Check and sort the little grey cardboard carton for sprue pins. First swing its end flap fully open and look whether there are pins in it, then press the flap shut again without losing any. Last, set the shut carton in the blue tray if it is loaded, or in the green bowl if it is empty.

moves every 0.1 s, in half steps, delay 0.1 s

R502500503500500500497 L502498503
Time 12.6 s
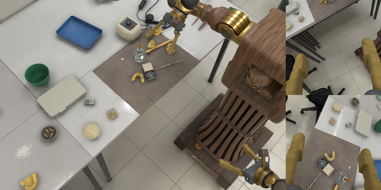C562 R513741438446568450423485562100e542755522 L581762331453555569585508552100e668688319

R489506498499506498500
R467518489498514497491e495454511
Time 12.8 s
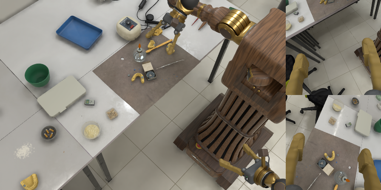C562 R513741438446568450423485562097e542756522 L581762331453555569585508552100e668688319

R438536478498524497500e493430510
R415550467497532495495e480414500
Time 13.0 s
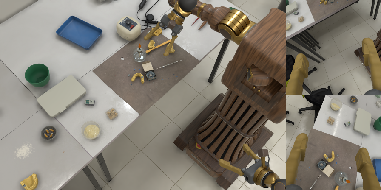C562 R509743436445568453426486566091e542754523 L581762331453555569585508552100e668688319

R400560461495538493500 L504498502
R396566459495540493495
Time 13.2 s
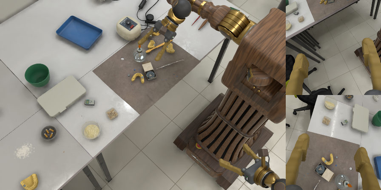C562 R501748433441569458433488574086e542749524 L581762331453555569585508552100e668688319

R395566460495542493500
R395566460495542493494
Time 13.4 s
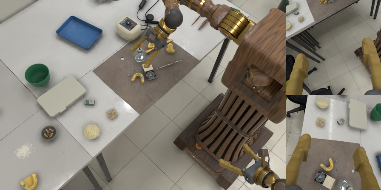C562 R492754429438570465443491582081e539743522 L581762331453555569585508552100e668688319

R393566461495542493500
R392566459495542496495
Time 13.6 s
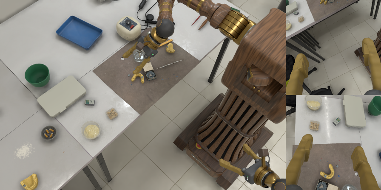C562 R482760425436572472454493588075e535735518 L581762331453555569585508552100e669688319

R395566460495542496500
R396566459494540495494
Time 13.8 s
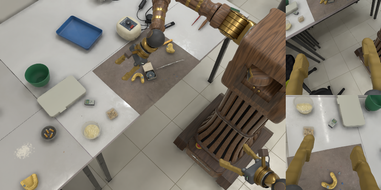C562 R472766421434573480466495594070e531727511 L581762331453555569585508552100e669688319

R396564459495540493500
R396564459495540493497
